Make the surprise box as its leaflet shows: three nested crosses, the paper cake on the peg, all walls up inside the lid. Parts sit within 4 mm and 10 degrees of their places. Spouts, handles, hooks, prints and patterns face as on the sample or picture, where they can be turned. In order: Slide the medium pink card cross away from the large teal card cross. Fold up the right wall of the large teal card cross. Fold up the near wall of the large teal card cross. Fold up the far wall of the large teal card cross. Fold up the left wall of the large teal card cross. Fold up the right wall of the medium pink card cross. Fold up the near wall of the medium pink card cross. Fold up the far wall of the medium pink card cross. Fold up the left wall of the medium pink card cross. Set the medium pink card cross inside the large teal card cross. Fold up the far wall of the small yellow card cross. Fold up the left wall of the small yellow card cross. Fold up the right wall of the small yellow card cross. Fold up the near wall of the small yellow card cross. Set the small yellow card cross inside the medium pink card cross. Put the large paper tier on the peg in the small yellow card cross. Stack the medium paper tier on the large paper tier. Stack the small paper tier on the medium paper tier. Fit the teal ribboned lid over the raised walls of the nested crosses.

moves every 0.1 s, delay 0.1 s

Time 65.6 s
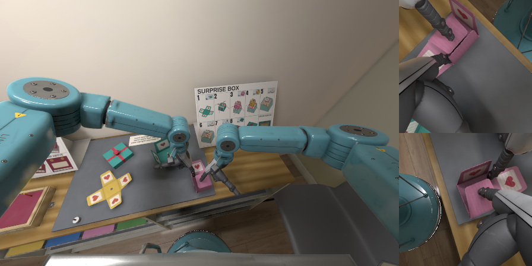C551 R518631290536572440442568546096t517469614i529644597m505541564e586568294 L470634308435573480427433491096t517531614i527357597m506460564e423546304 E500550

Li499500500
Ri496501499 Li499501501
R502498501
R504489502e502490503 Li499501502
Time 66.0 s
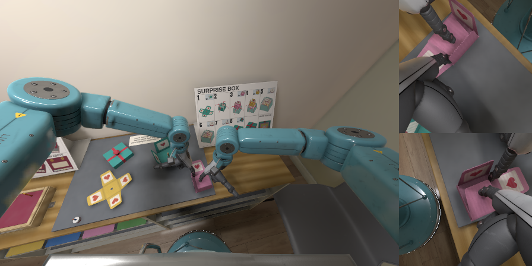C551 R518633290535573441441566546096t517469614i528644596m505541564e586569294 L470634308435573481427433491096t517531614i526357597m506460564e424546304 E500550

R508481503i499499501 Li500501502
R513481504i501499501
R517485505 Li500500499
R519490507 Li500499498
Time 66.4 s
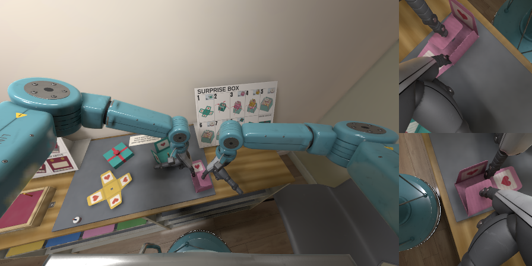C551 R521627291536572441442567546096t517469614i525644597m505541564e589565294 L471634308435573481427433491096t517531614i527357598m506460564e424546304 E500550

R519493507i501500500 L498497500
R519494506 L497487500i500498498
R514493504 L497475502i500500501
R507492502 L496466502
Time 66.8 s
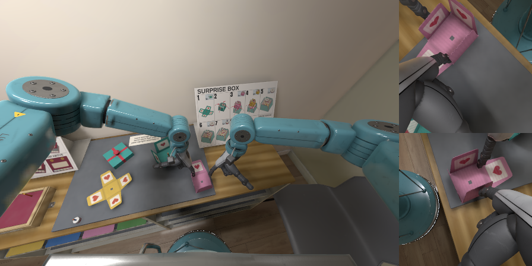C551 R530623293536572440442567546096t517469614i527643597m505541564e596561291 L470630308434572480428431491096t517531614i527356596m506460564e423543304 E500550

R501490500 L497471505500502500500i500501501
R499487499 L498487510500505499500i500499499
R499485497 L499500516500509498500
R498483495500500499500 L499505522500513497500i500500499
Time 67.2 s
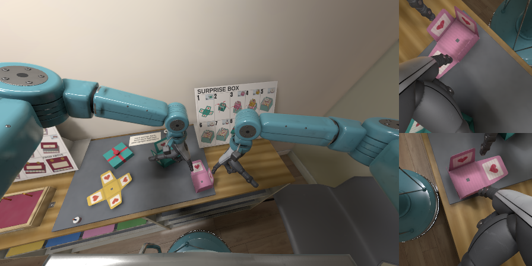C551 R530618293536572440442567546096t517469614i527643597m505541564e597559291 L469622311433573484427432495096t517531614i527355596m506460564e421539304 E500550

R496484493501500497500 L500506526501515495500i500499498
R494486493501500494500 L500507528501516495500i500499498e504505501
R493490491501500493500 L501507529501516495500i500501501e505505501
R492494490501500492500 L502507528501517495500e506507501
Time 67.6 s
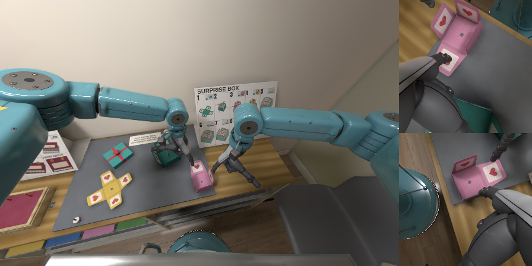C551 R529612291539571441445569547096t517469614i527643597m505541564e595557293 L469624321435576496424436508096t517531614i527355594m506460564e422541304 E500550

R492496490502500492500 L503507527501517494500
R493498491502500492500 L503506525501517494500
R494501492501500493500 L504506523501517495500
R495505492501500495500 L505506521501517495500
